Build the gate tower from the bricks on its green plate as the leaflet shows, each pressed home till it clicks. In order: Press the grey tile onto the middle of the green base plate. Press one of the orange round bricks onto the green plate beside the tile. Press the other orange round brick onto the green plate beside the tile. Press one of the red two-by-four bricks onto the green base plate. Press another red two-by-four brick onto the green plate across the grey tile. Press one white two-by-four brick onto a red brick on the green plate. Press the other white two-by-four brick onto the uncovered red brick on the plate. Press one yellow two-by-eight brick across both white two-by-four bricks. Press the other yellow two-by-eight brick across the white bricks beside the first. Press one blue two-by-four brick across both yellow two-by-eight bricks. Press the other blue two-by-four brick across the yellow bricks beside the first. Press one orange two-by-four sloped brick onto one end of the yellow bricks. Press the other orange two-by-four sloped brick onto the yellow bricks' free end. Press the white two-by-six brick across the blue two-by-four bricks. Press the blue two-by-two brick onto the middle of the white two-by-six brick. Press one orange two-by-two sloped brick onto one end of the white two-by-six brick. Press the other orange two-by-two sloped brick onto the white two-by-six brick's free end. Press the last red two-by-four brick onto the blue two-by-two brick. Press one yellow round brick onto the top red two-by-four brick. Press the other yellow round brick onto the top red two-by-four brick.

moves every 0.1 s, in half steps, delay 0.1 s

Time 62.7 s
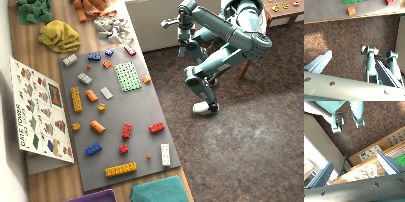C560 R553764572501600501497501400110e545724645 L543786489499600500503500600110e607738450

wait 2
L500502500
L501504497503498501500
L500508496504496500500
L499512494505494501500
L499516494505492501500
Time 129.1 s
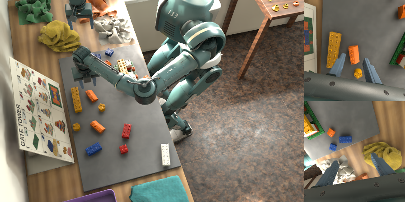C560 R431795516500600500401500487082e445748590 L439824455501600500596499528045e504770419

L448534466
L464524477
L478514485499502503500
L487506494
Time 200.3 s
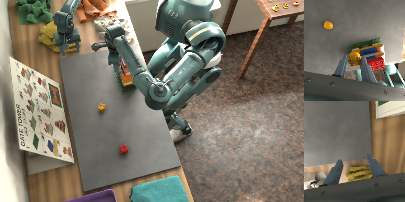C560 R417820499500600500407500464060e442763570 L476799469499600501514499599031e516758405

L543502558502504499500
L524518532
L510524513
L501516502
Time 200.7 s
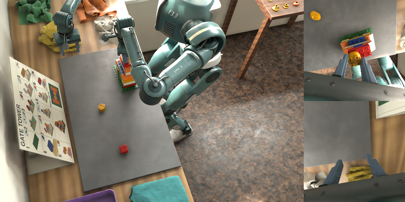C560 R417820499500600500407500464060e442763570 L483800479500600502516498599031e511757410

hold
hold
L500502500498500501500
hold
L500506500498500501500
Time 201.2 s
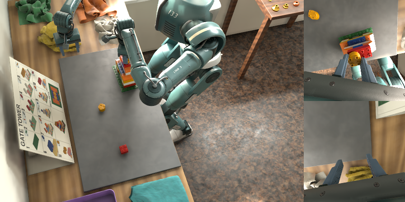C560 R417820499500600500407500464060e442762570 L483801479500600501516499599031e511758410

L500508500
L500512500
L500514500e502498499
L500520500e502500499
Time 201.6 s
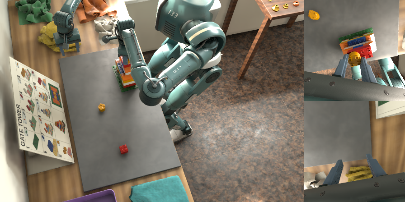C560 R417820499500600500407500464060e442763570 L483803479499600501516500599031e511758410

L500522500e500510500
L500520500
hold
hold
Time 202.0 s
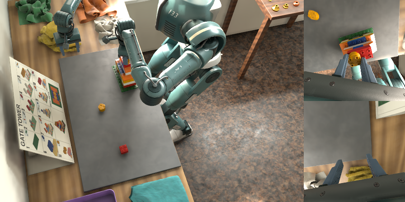C560 R417819499500600500407500464060e442762570 L483803479499600501516500599031e511758410

hold
L500510500
L500502500499500498511
L500500500
hold
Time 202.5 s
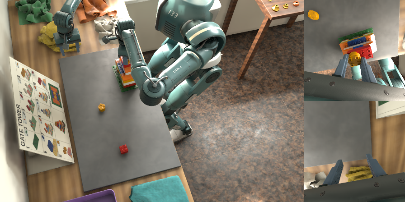C560 R417820499500600500407500464060e442763570 L483803479499600500516500599031e511758410

hold
L500496500500500500508
L500484500
L499466498
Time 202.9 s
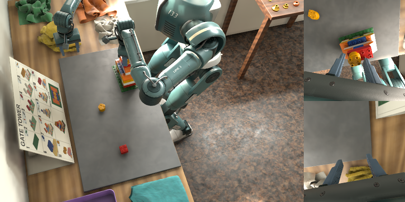C560 R417820499500600500407500464060e442762570 L483803479499600500516500599049e511758410

L493446488500502500500
L481438472500504500500
L468472449500508500500
L460516431500510500500
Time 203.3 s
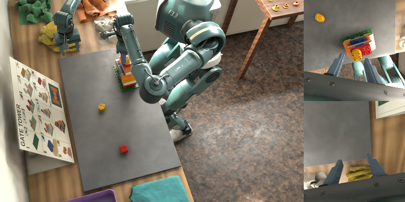C560 R417820499500600500407500464060e442762570 L481792475499600500518500598050e513753408

L456550426499512498500
L457564428500512500500
L459570434500510500500
L463572436500510500500
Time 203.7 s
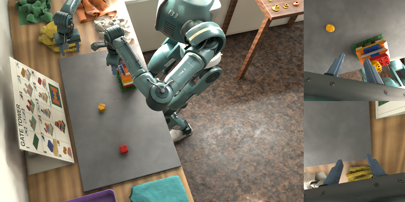C560 R417820499500600500407500464060e442762570 L473800462500600500525500597050e518759404

L464574438500510500500
L465576440498510501500
L466576441498508501500e511526496
L469572447500508500500e508522498
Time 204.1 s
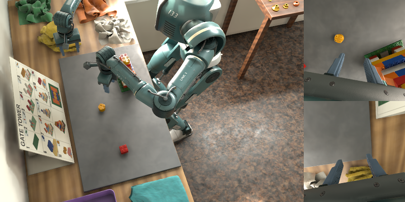C560 R417820499500600500407500464060e442762570 L464818447500600500533500595050e523768401

L473564453500508500500e504520500
L479552464
L485536479499504503500
L491524489
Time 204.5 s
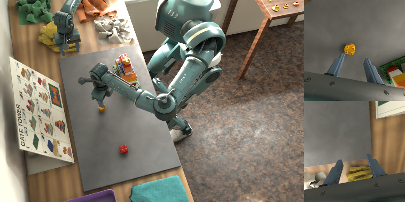C560 R417820499500600500407500464060e442763570 L459829439501600500536500593050e524771401

L497512495
hold
hold
hold
L492520498500502500500
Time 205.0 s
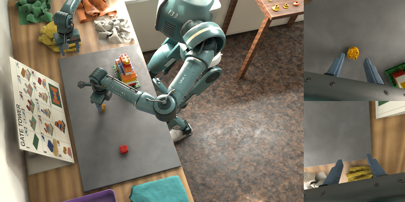C560 R417820499500600500407500464060e442763570 L458832438500600500538500593050e524772401

L486540496500502500460
L489538497500502500460
L497518499500500500460
L500504500500500500462
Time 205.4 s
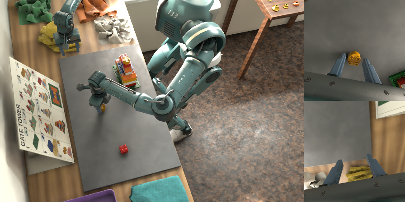C560 R417820499500600500407500464060e442763570 L456838437500600500539500592038e523775403

hold
hold
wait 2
L504486507500504500500
L508466518500508500500
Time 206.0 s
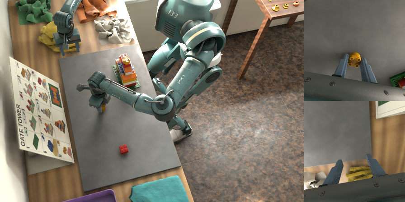C560 R417820499500600500407500464060e442763570 L456839437500600500539500592030e523775403

L517438537500516500500
L525418555500524500500
L530410566500530500500e486460504
L532412570502532499500e482454506
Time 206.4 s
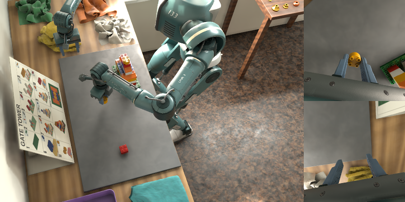C560 R417820499500600500407500464060e442763570 L459827444499600500548501587030e522771402

L533414571502532499500e478458510
L534418573501532497500
L535418575501534497500
L534422578502536499500
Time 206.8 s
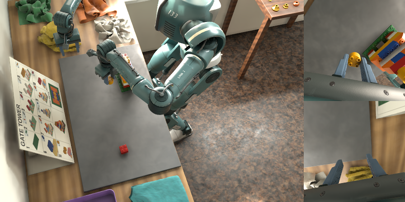C560 R417820499500600500407500464060e442763570 L466809459499600500567500574030e518762404

L536426581500538500500
L538434584500538500500e462448538
L540456583502538499500e466446541
L538480580502536499500e467460543
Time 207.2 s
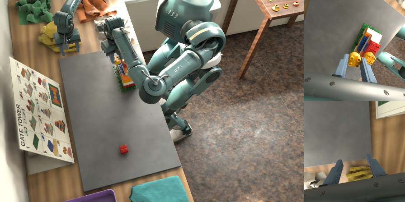C560 R417820499500600500407500464060e442763570 L474794476499600500585500553030e510754411

L527522554502526499500
L513552527502512499500
L504556507502504499500
L501538502
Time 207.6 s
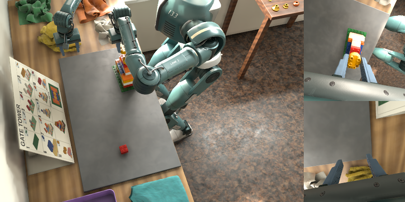C560 R417820499500600500407500464060e442763570 L480796488500600501593500536030e505751417

R500500500 L500518500
hold
hold
hold
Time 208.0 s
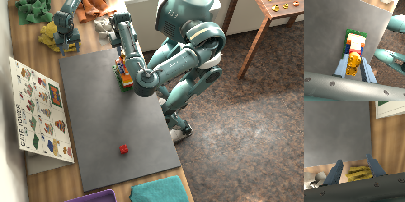C560 R417820499500600500407500464060e442763570 L480801488500600501593500536030e505754417

L501500497
L502502496498500501500
hold
L501502497
L499504498
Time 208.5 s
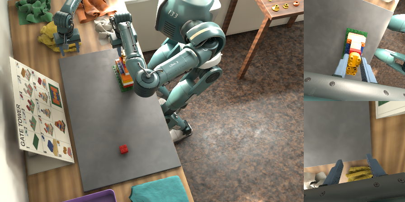C560 R417820499500600500407500464060e442763570 L480801487500600500593500536030e505754416

L500508500
L500512500
L500514500
L500518500
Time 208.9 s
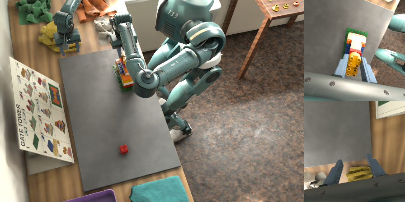C560 R417820499500600500407500464060e442763570 L480803487499600500593500536030e505755416

L500522500500500500500
L500520500
hold
hold
L500510500
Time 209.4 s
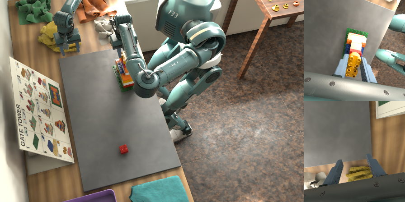C560 R417820499500600500407500464060e442763570 L480803487499600500593501536030e505756416

L500502500500500500512
L500500500
L500498500
hold
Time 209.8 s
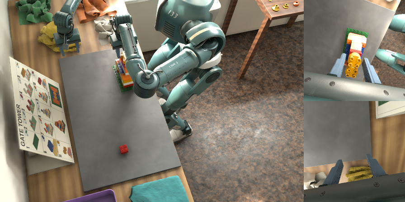C560 R417820499500600500407500464060e442763570 L480804487499600500593501536042e505756416

L500496500500500500528
L501486497
L502472492
L507452477
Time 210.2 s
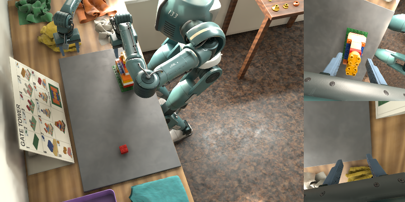C560 R417820499500600500407500464060e442763570 L480801487499600500593501536064e505755416

L514436461
L520428447
L522430438501500497500e551464461
L523438436e562454459
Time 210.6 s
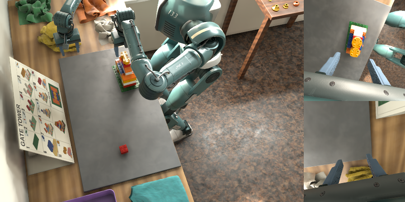C560 R417820499500600500407500464060e442763570 L484788478499600500593501536070e511749411

L523444436e564458463
L522454443e556472469
L517464453e547478477
L510478469e534480487
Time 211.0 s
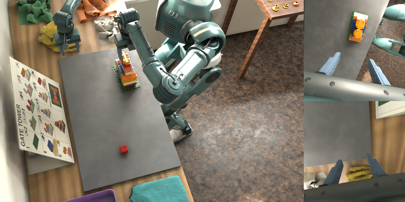C560 R417820499500600500407500464060e442763570 L488777465500600501593500536070e524742403

L505486481e522482494
L502494492
hold
hold
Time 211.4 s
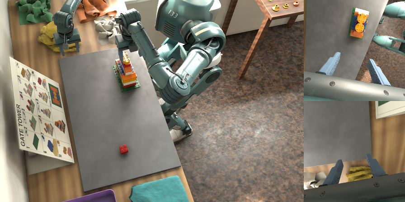C560 R417820499500600500407500464060e442763570 L489774462500600500593500536070e529738401

hold
hold
hold
hold
